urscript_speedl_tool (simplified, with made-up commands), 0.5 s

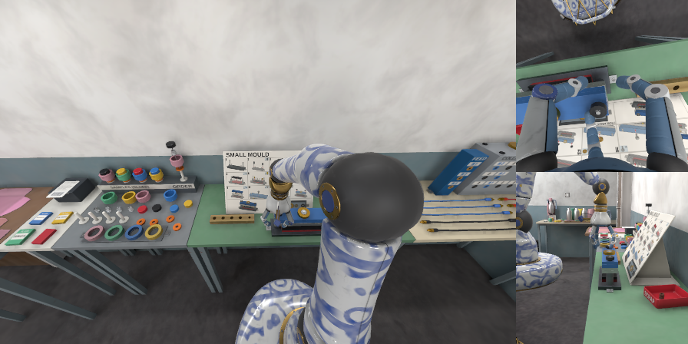R 73 581 393, 1 100 -1, -79 1 62, 65, tips 0 -32 147, 28 16 147, -57 5 146. Base. Camera 702, 0 65 76, 100 0 0

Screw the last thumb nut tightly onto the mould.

speedl(in_tool([-0.074, 0.010, -0.001, 0.00, 0.00, 0.00]), a=5)
rq_move(194)
set_thumb([0.000, 0.000, 0.000])
set_index([0.000, 0.000, 0.000])
set_middle([0.032, 0.009, -0.012])
set_base([-0.001, 0.001, 0.004])
